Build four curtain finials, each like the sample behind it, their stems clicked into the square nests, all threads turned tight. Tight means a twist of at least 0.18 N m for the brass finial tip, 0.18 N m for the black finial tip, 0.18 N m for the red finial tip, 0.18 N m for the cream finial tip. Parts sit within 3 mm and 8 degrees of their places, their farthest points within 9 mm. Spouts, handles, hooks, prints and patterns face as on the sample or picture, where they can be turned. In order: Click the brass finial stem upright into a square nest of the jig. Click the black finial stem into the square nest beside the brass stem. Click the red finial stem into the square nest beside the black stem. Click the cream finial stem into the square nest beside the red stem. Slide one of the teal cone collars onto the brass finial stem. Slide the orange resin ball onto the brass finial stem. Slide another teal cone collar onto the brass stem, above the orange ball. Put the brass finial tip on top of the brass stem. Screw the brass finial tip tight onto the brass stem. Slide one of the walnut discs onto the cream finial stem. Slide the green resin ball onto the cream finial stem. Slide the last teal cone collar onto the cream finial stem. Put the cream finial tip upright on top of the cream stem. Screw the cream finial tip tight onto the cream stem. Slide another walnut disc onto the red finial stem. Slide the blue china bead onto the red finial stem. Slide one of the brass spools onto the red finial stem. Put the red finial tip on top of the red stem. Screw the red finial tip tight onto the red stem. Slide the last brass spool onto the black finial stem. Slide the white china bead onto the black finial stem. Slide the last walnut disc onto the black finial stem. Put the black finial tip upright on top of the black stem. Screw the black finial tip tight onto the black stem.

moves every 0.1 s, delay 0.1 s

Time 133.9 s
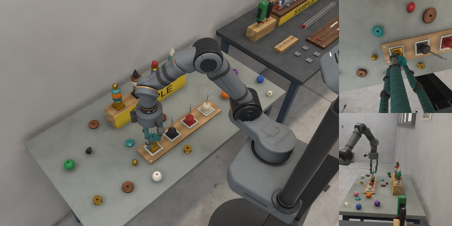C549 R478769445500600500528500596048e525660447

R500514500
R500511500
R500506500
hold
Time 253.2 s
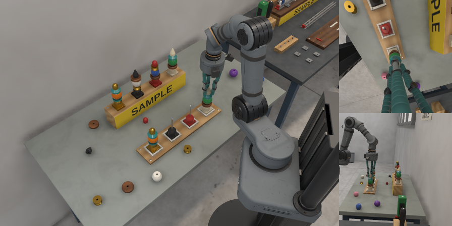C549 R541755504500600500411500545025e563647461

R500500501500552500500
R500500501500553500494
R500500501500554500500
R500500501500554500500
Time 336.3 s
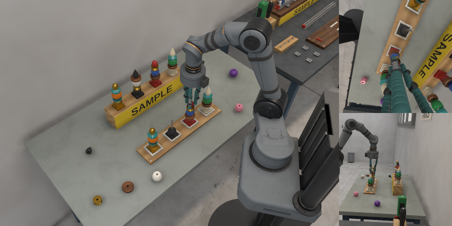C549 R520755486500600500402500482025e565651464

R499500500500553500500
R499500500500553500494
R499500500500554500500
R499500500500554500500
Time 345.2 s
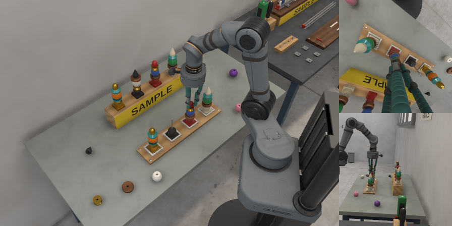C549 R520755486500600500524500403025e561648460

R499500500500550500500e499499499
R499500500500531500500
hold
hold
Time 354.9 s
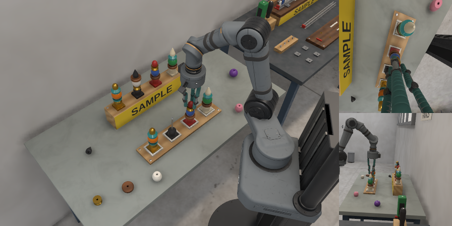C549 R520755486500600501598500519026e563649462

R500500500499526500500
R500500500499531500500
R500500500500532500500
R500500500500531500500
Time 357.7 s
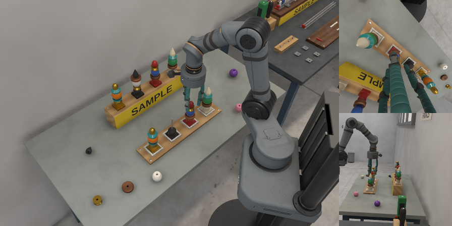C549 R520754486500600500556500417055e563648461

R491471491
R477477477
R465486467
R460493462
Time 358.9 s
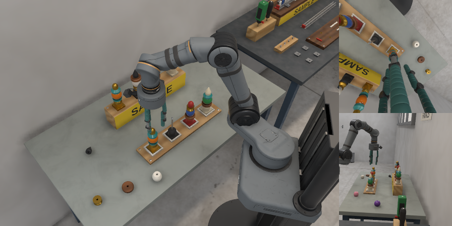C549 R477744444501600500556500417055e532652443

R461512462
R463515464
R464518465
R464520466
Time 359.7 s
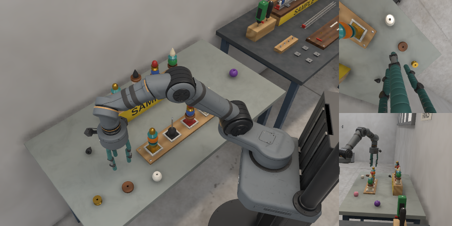C549 R447760414501600500556499417055e504668424

R465525468
R465526467
R466525468
R468523472
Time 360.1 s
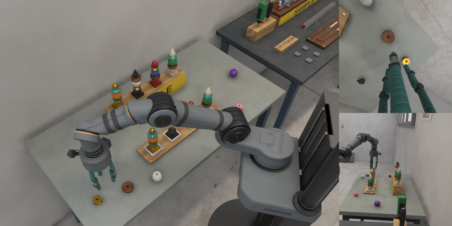C549 R433771399501600500556499417055e490683412

R476516481
R488508492
hold
R499499502
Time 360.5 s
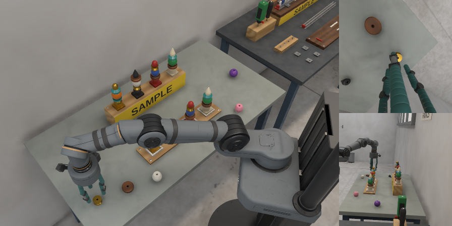C549 R425777392500600500556500417055e482697403

hold
hold
hold
hold
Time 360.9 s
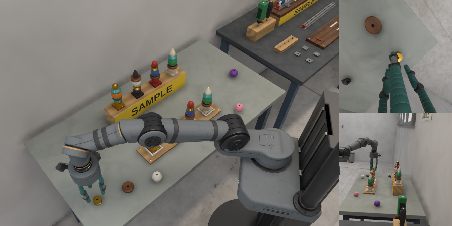C549 R425777392500600500556500417055e482696403

hold
hold
R500510500
R501521500
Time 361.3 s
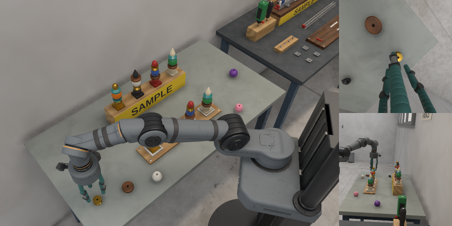C549 R425778392500600500556500417055e482697403

R501526500
R500523500
R500513500
R500504500
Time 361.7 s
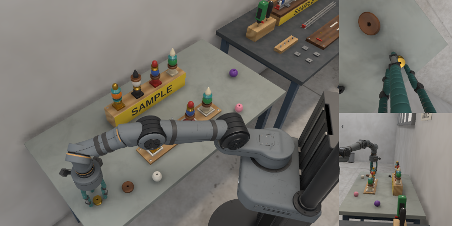C549 R425787392500600500556500417055e481700404

hold
hold
R500501500500500500480
hold
R500501500
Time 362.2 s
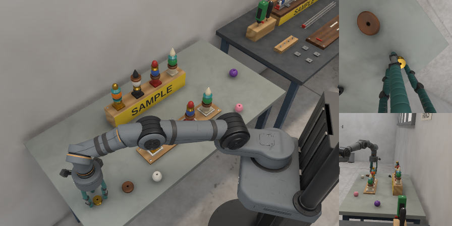C549 R425788392500600500556500417055e481701404

hold
hold
hold
R500499500
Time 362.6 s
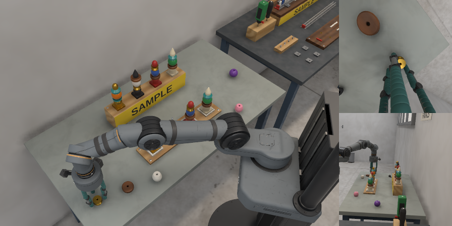C549 R425788392500600500556500417042e481701404

R500496501500499500500
R501483502500495500500
R505469505500491500500
R513460513500487500505e513469514
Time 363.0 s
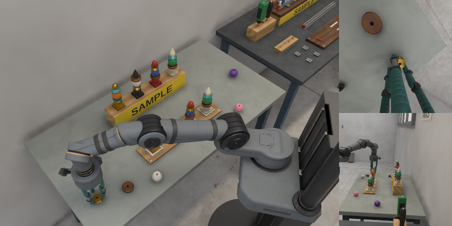C549 R426781393500600500562500422040e483696405

R522459522500484500500
R528462529500483499500
R531466532500483499500
R532469532500484498500
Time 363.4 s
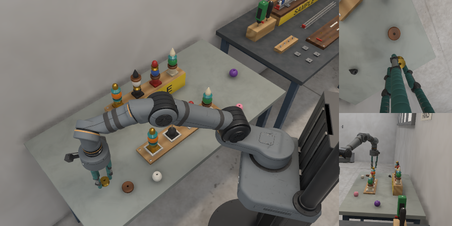C549 R436765404499600500580501439040e494678416

R533469533500484498500
R533470534500484499500
R534472534500484499500
R535475535500484499500
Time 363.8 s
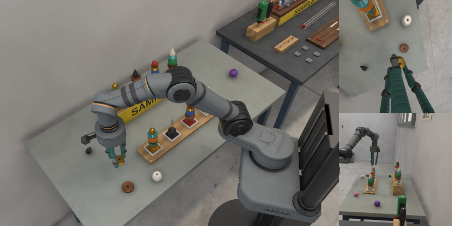C549 R451752419499600500592501460040e508664427

R536479537500483498500
R537483538500483498500
R537488539500483499500
R538493540500483499500
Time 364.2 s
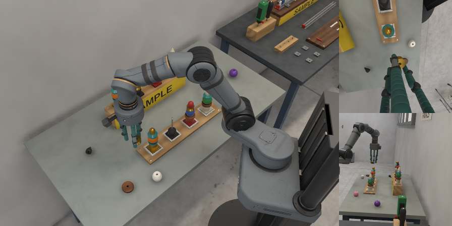C549 R466744435499600500599501485040e524656438

R538497539500484499500
R538501539500484499500
R538504539500484499500
R538504540500485499500
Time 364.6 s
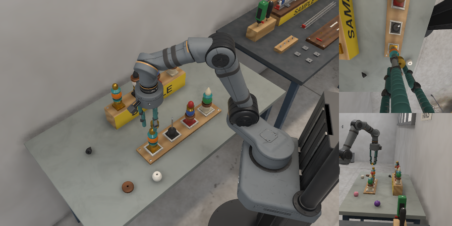C549 R483744453500600499600500510040e538651447

R537506538500485499500
R528513530501485500500
R518519519501487500500
R508513508501493499500
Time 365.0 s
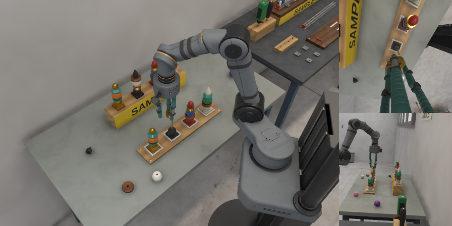C549 R496750466500600500595500531040e547650453

R502504502
hold
R500500500500500500500
Re502502504
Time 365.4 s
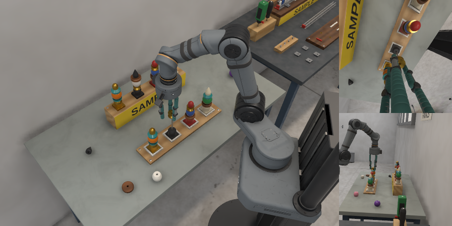C549 R496751466500600500594500533040e547650453

hold
hold
hold
hold
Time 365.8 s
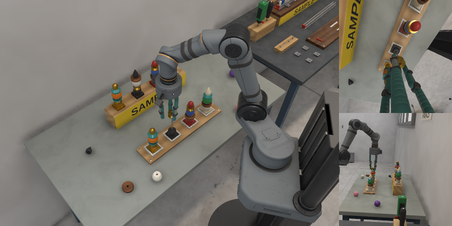C549 R496751466500600500594500533040e547651455

R501502500
R501504500
R501505500500500501500
R500505500
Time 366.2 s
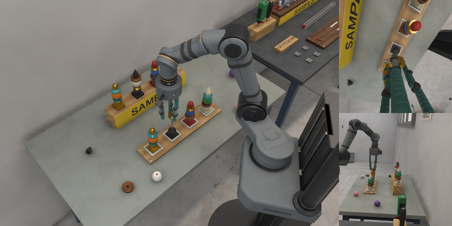C549 R496752466500600500595500533040e547651455

R500505500
R500506500
R500506500
R500504500
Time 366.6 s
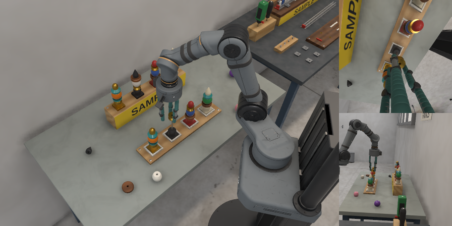C549 R496755466500600500594500533040e546651455

hold
hold
R500507500
R500515500
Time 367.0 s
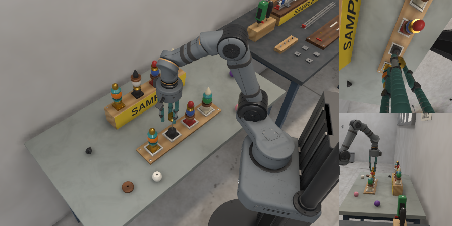C549 R496757466499600500594500533040e545652455

R500519500
R500518501
R501517500
R500517500
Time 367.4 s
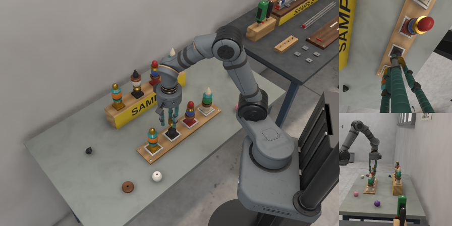C549 R496765466500600500594500533040e541654456

R500517500
R500517500
R500514500
R500511500
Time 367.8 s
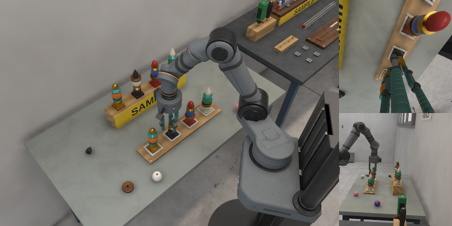C549 R496772467500600500594500533040e537657457

hold
R501501500
hold
R500500500
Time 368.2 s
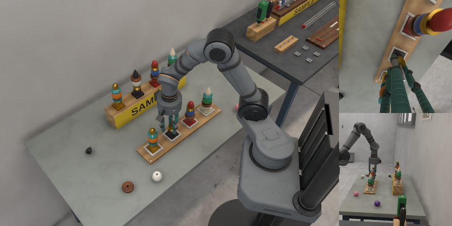C549 R497774467499600500594501533040e536657458

R500500500500500500521
hold
hold
hold
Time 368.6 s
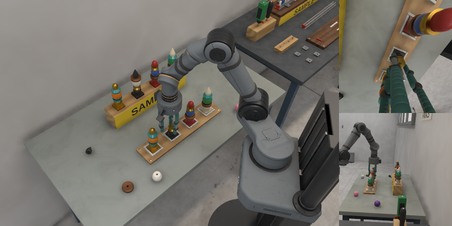C549 R497774466499600500594501533056e536657458

hold
hold
R500497500
R500484500500497500500
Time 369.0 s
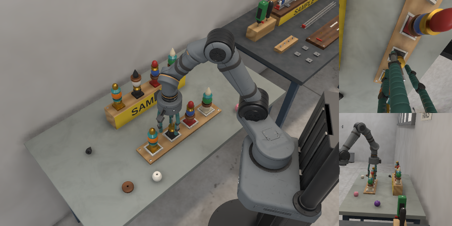C549 R497773467499600500594501533061e537657457

R499469500500493500500
R500456499500491499500
R499451496500490499500
R496453487500489499500
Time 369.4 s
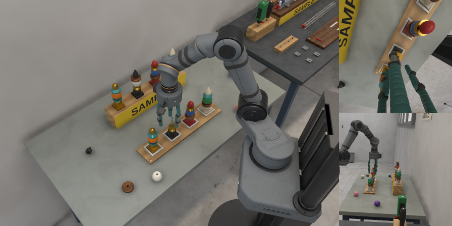C549 R496756466499600500590501544061e546651455

R494458476500488499500
R491471463500488499500
R488484454500488499500
R486498450500488499500
